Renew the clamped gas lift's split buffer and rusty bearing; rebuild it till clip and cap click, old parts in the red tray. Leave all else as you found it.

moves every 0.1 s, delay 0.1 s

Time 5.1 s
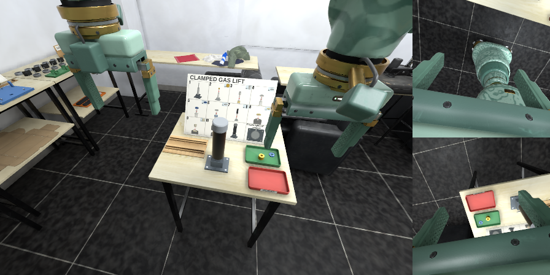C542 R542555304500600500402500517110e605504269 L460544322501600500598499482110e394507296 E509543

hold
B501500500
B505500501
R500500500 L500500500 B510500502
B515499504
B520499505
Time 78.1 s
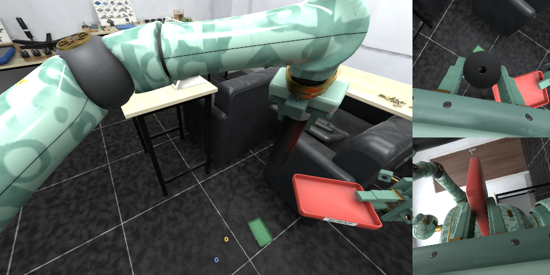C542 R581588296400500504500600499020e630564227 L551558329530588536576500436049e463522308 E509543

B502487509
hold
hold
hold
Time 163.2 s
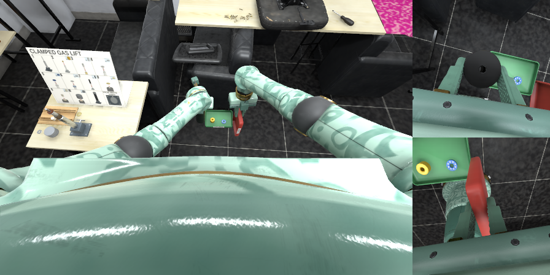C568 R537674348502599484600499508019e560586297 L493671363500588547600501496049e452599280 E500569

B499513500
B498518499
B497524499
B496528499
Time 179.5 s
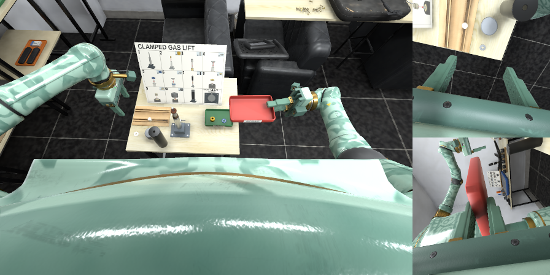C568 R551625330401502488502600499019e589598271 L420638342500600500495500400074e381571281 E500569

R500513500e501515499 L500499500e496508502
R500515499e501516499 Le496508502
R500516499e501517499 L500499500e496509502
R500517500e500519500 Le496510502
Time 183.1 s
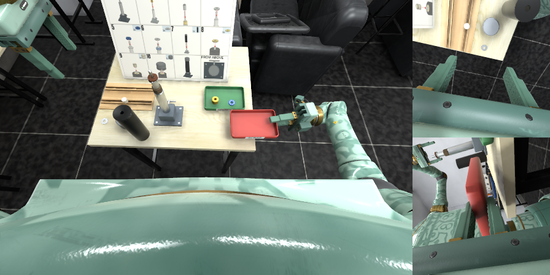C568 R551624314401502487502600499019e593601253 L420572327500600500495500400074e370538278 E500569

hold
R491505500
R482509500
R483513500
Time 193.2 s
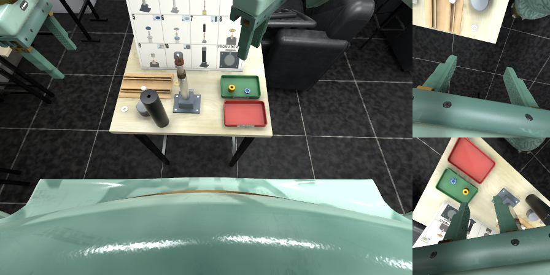C568 R522567329500600500434500425038e588534309 L420572327501600500495500400074e371539278 E500569

hold
hold
hold
hold
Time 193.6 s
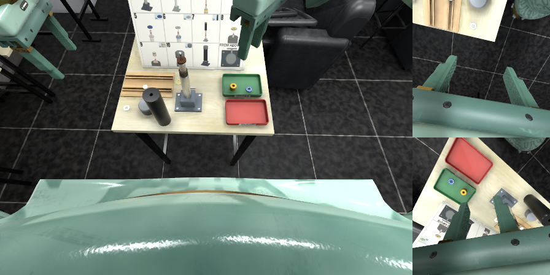C568 R522567329500600500434500425038e588534308 L420572327500600500495500400074e370538278 E500569

hold
R501500500
hold
hold
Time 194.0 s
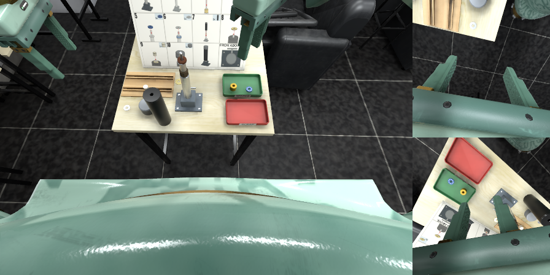C568 R522567329500600500434500425038e588534308 L420572327500600500495500400074e370538278 E500569

hold
R491502502500503500500 L511500506500500500463
R480504505500506500500 L524500513
R467507509500509500500 L537500521
R458509511501511500500e460503511 L544500524500499500500
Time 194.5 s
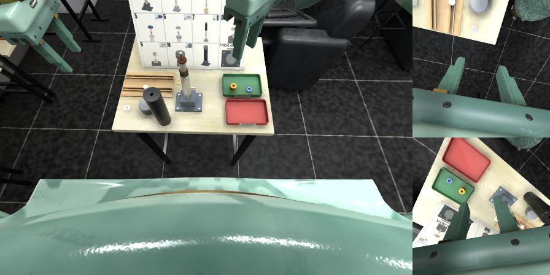C568 R516569330500600499430500429038e581534311 L426572331500600500495500400037e376539286 E500569

R452510511501512500500e453505510 L540499521
R451510511501513500500e452505507 L530499515
R451509511501513501500e451504504 L515499508
R454509510501512501500e453504501 L505500502
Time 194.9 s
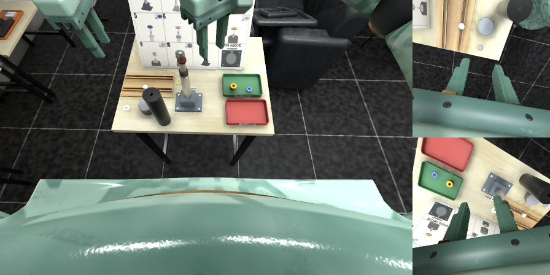C568 R497573335501600499418500442038e561535314 L441572338500600499496499400037e386538296 E500569

R464507508501510501500
R475505506501507501500
R487502503501504501500
hold
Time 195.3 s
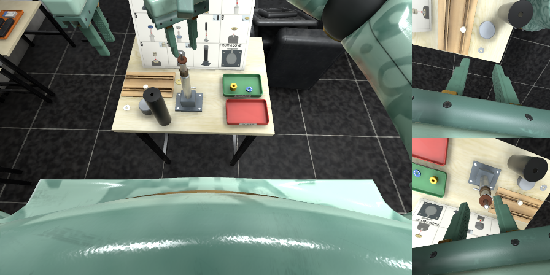C568 R484576339500600499412500453038e549536314 L441572339500600500496500400037e386538296 E500569

hold
hold
hold
R500500500
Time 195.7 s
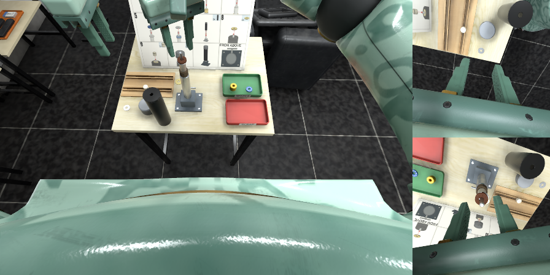C568 R483576339500600500412500453038e549536314 L441572339500600500496500400037e386538296 E500569

L500499499
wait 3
R499512501
R497523503
R497522502
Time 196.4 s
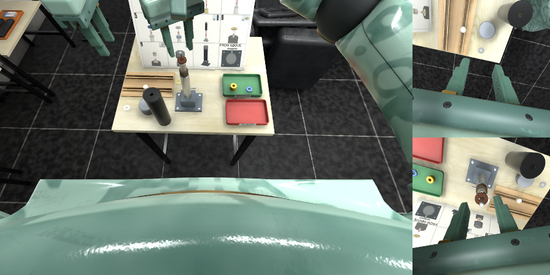C568 R483579340500600500411500453038e548539314 L441572338500600500496500400037e386538296 E500569

R499513501
hold
hold
hold
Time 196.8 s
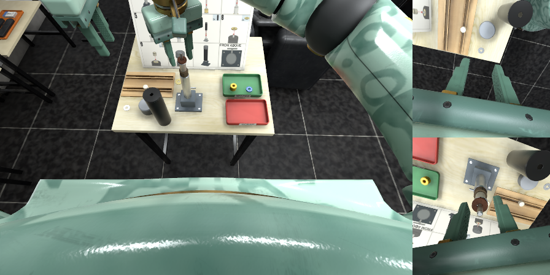C568 R482584340500600500412500453038e548542313 L441572338500600500496500400037e386538296 E500569

hold
R500500499500500500481
hold
hold
hold
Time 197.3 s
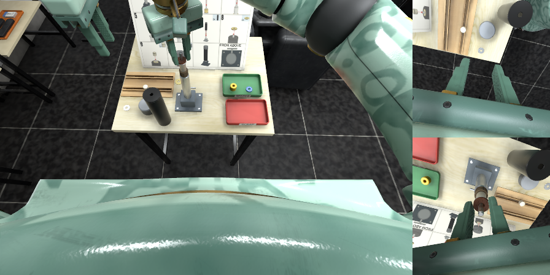C568 R482584340500600500411500453024e548542313 L441572338500600500496500400037e386538296 E500569

R500497499
R500494499
R500490499
R500488499
R500489499
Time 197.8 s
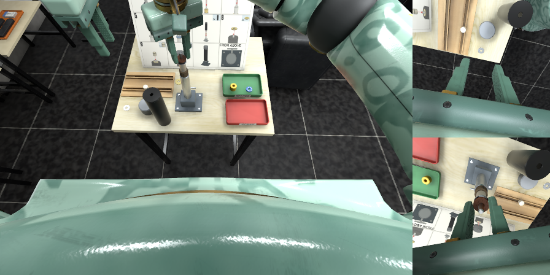C568 R482581340500600500412500453024e548539313 L441572338500600500496500400037e386538296 E500569

hold
hold
hold
R500488500
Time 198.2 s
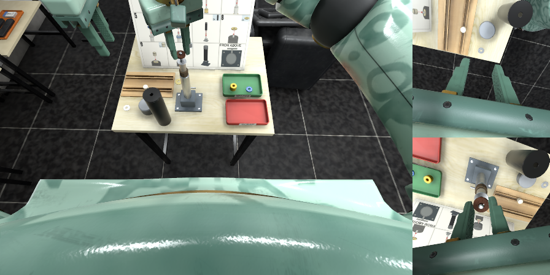C568 R482579340500600500412500453024e548538313 L441572338500600500496500400037e386538296 E500569

R502477499
R509476498e507486501
R518484496e517493502 L502499499
R531498494 L511500500
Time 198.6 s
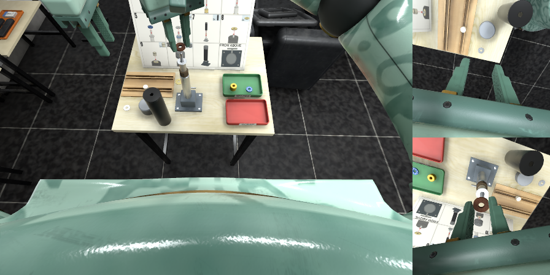C568 R485572340500600500412500453024e552534314 L441572339500600500496500400037e386538296 E500569

R541511493 L523501501
R543524492 L537502501
R540534492e539528495 L547502501
R537539492e536535491 L552503501
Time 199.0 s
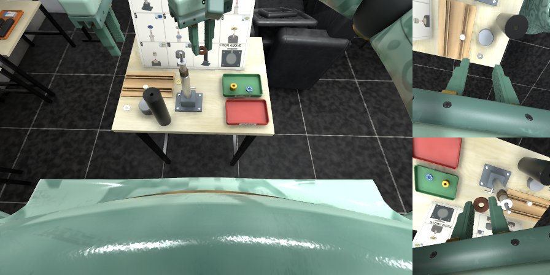C568 R500578337499600501412500453024e569540313 L452573339500600500496500400037e395537303 E500569

R535540493 L553503501501500499500e540503522
R534540493 L553503501e540505519
R534540493 L550503500
R534540493 L540503501
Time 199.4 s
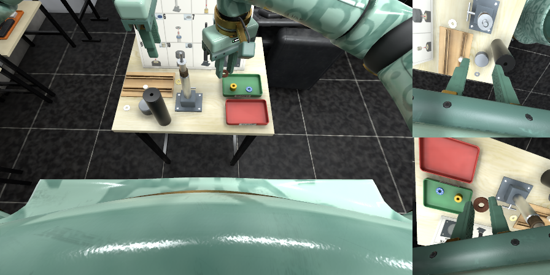C568 R515595334500600500411500453024e583555307 L474574339500600500496500400037e412538311 E500569

R534539493 L528501500
R534539492 L514500500
R534539493
R533539493e523526472
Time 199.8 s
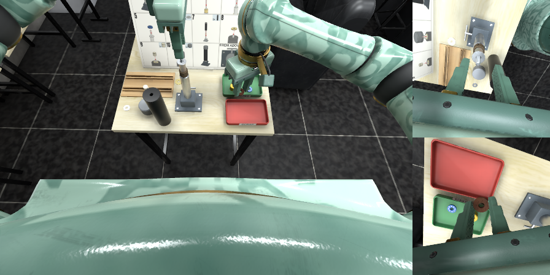C568 R529611331500600500411500453024e594566297 L484575339500600500496500400037e418538313 E500569

R532537493
R526529494
R518520496
R509510498
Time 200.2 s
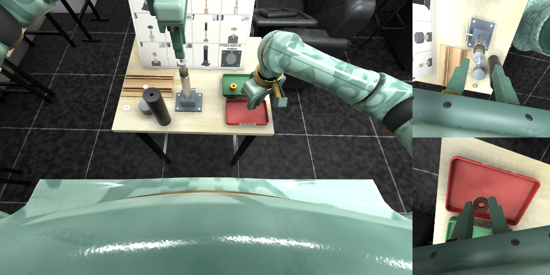C568 R541625329500600500411500454024e601573288 L484575339500600500496500400037e418538313 E500569

hold
hold
hold
hold
R500509500 L499507500
